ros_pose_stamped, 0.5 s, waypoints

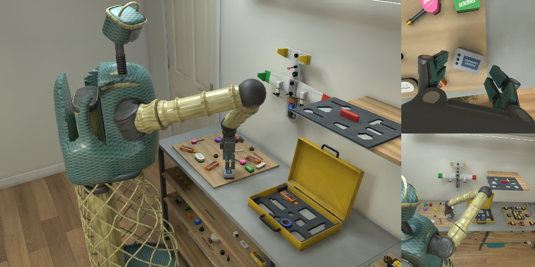R 558 -24 97, 1 0 -100, -13 -99 0, 88. Base. Camera 80 -1703 1188, 17 87 -46, 98 -20 -2
pose: {position: {x: 0.5582, y: -0.0242, z: 0.0970}, orientation: {x: 0.998, y: -0.065, z: 0.004, w: 0.000}}
gripper: {position: 0.0875}
base: {forward: 0.0000, left: 0.0000, turn_left: 0.000}

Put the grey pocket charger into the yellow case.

pose: {position: {x: 0.5573, y: -0.0238, z: 0.0556}, orientation: {x: 0.997, y: -0.074, z: 0.004, w: 0.000}}
gripper: {position: 0.0935}
base: {forward: 0.0000, left: 0.0000, turn_left: -0.001}
